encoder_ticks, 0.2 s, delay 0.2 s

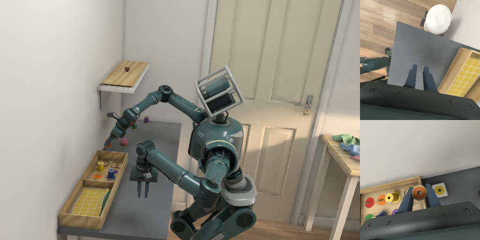R joints 114 31 -114 95 -105 64 73, 599 -144 895, 57 -5 -82, -8 -100 0, 31. L joints 103 78 -85 115 -80 105 -51, 369 366 914, 0 1 -100, 100 1 0, 17. Torso joints 246. Base. Camera 314 1636 1752, -5 -93 -36, -100 2 9
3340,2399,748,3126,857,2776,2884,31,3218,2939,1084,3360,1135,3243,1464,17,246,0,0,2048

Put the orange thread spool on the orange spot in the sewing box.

3309,2256,784,3026,869,2806,2924,0,3217,2940,1084,3361,1135,3242,1464,17,246,0,0,2048
